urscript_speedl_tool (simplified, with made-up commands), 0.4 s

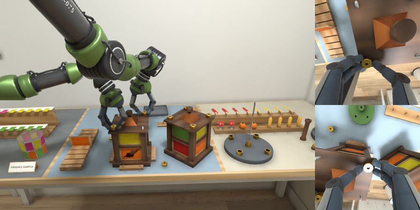R -77 429 871, 5 100 1, 96 -5 29, 20, tips 0 -19 145, 12 19 147, -12 19 147. L -189 431 756, -6 100 2, 97 6 -25, 21, tips 0 19 145, 12 -18 146, -12 -18 146. Base. Camera 624, -2 42 91, 100 4 0

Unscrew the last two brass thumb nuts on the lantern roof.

right: speedl(in_tool([0.008, 0.002, 0.002, -0.01, -0.10, 2.11]), a=5)
right: rq_move(201)
right: set_thumb([0.000, -0.006, 0.001])
right: set_index([0.000, 0.002, 0.001])
right: set_middle([0.000, 0.003, 0.000])
left: speedl(in_tool([-0.008, -0.001, 0.002, 0.00, 0.10, 2.12]), a=5)
left: rq_move(202)
left: set_thumb([0.000, 0.004, 0.000])
left: set_index([0.000, -0.003, 0.000])
left: set_middle([0.000, -0.005, 0.000])
set_base([0.000, 0.000, 0.000])
